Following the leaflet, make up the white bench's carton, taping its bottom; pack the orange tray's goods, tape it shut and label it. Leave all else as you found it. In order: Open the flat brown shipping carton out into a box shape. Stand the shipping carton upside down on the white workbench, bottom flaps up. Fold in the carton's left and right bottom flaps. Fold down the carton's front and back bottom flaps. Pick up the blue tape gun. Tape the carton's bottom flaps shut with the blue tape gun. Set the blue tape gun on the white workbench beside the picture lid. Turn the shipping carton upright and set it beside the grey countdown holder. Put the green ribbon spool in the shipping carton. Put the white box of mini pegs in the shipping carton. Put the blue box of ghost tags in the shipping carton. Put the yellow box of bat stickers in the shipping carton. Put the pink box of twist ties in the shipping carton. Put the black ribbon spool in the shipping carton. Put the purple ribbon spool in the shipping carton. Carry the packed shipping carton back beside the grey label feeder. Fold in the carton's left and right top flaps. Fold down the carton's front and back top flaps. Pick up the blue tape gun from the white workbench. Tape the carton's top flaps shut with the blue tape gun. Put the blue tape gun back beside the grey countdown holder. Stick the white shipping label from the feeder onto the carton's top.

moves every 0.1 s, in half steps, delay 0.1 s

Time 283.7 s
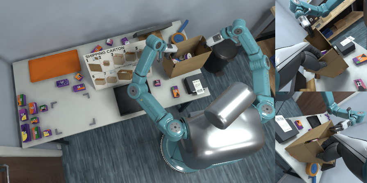C572 R598788414489595528408501462000t516540624i523553625m504554625e670780379 L540788393503600493408500462000t518462624i525449625m505449625e492781338

R500558500 L498558499
R500542500 L498544499t498474488i494516492
R501530498 L500530497
R501520498 L500520500
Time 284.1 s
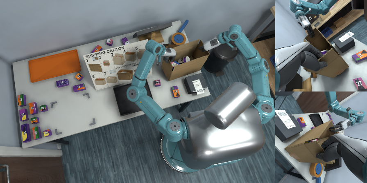C572 R598799414489595528407500462000t516540624i523553625m504554625e673788377 L540800393503600494408500462000t517461624i523449625m505449625e491788335

R501514498 L500514500t500475489i497515493
R500506500
L498500499
Li492517491m500509496
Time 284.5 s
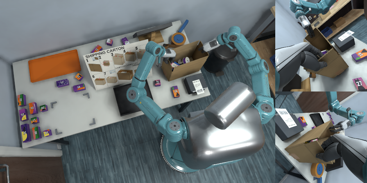C572 R598801414489595528407500462000t516540624i523553625m504554625e674790377 L540802393503600494408500462000t518462624i528450625m505449624e491790334

hold
Rt502518492i497486493m501493496 L500500500t499480492i493516492m500506497
R500502500t500506498i499495498m500498499 Lt501494498i500506498m500503499
Rt500499500i501500500m500501500 L500502500t502501500i505500500m500500499
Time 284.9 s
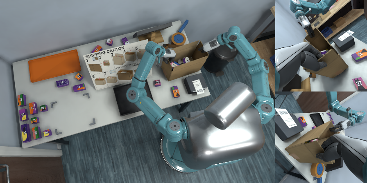C572 R598802414489595528407500462000t516540624i521553625m505554625e674790377 L540802393503600494408500462000t516462624i522449625m505449625e490790334

Rt500499500i502501500 Lt502502500i505499500m500499499
Rt500498500i501502500m500502500 Lt501502500i503498500m500498500
Rt500498500i500502500m500503500 Lt500502500i502498500m500498500
Rt500495500i500506500m500506500 Lt499505500i500493500m500492500
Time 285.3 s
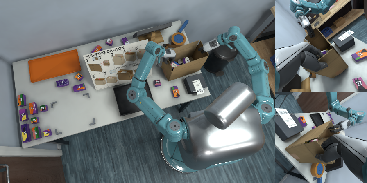C572 R598802414489595528407500462002t516538624i523555625m504555625e674790377 L540802393503600494408500462002t518464624i527447625m505447625e491790334

Rt500489500i499512500m500511500 Lt498510500i498485500m500487500
R500500500t500485500i499516500m500515500 Lt498514500i497482500m499484500
Rt500482500i499518500m500517500 Lt498517500i497481500m499482501
Lt499512500i496487500m499487500
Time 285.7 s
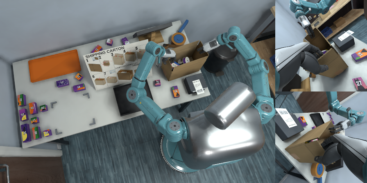C572 R598802414489595528407500462027t516526624i522568625m504569625e674790377 L540802393503600494408500462028t516476625i526432625m505433625e490790334

Ri499507500 Li496493500m500492500
hold
hold
hold
hold
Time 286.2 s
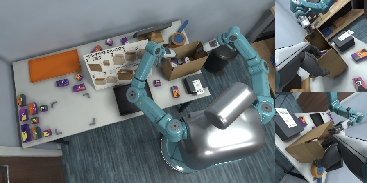C572 R598802414489595528407500462047t516516624i521578625m504578625e674790377 L540802393503600494408500462048t516485624i521422625m504422625e490790334

hold
R500498500 L500498500
R500494500 L500494500
R500486500 L500486500
R500476500 L500476500
R500464500 L500464500
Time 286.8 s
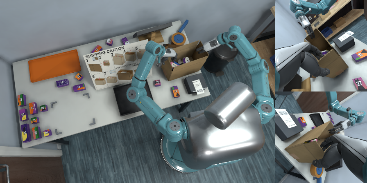C572 R598800414489595528407500462047t516516624i521578625m504578625e674789377 L540800393503600494408500462048t516485624i521422625m504422625e491789334

R500454500 L500454500
R500448500 L500448500
R503450500498500499500 L497450497
R517468507488500495500 L475468489503502503500
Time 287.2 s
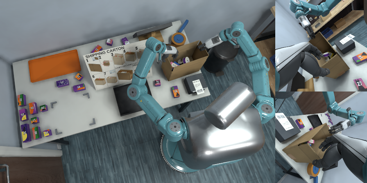C572 R598790414489595528407500462047t516516624i521578625m504578625e672784378 L540790393503600494408500462048t516485624i521422625m504422625e492784337

R532488515480500493500 L449488479507502504500
R538500517475500492500 L436498473509500502500e456500459
R541502517474500490500 L440500474507500504500
R542500516475500489500 L464500484
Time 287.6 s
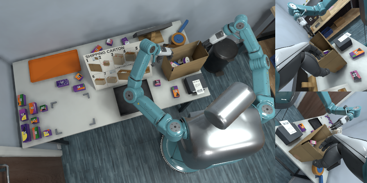C572 R603787416493598516407500462047t516516624i521578625m504578625e670778379 L531788389501600498407500462048t516485624i521422625m504422625e487782332

R539500516475500489500 L487500497502500501500
R525500511 L499500502
hold
R501500498498502499500
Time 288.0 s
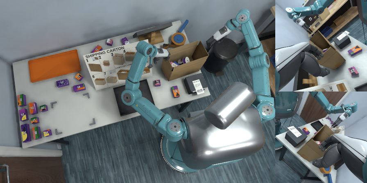C572 R611787418499600500408500462047t516516624i521578625m504578625e667774380 L527788387500600500407500462048t516485624i521422625m504422625e484782329

hold
R500500500500500500500
R499502502 L500502500
R499506502500498500500 L500506500500498500500
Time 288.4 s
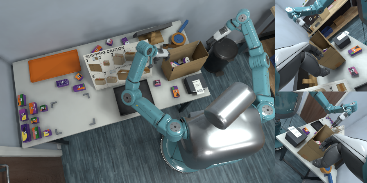C572 R611787418500600500407500462047t516516624i521578625m504578625e667774380 L527787387500600500407500462048t516485624i521422625m504422625e484782329

R499514504500496500500 L500514503500496500500
R497528503 L502528504
R493538499e508520497 L507538504
R474532490e501518498 L526532510
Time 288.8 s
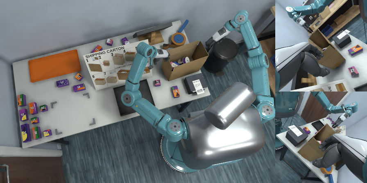C572 R611792419500600500408500461047t516516624i521578625m504578625e666775380 L527792388500600500408500461048t516485624i521422625m504422625e483784328

R456518483 L544520517
R451514481500502500500 L548514518500502500500
R455518484 L545518516500504500500m500498501
R462524488500504500500m499503501 L539524513m500497501
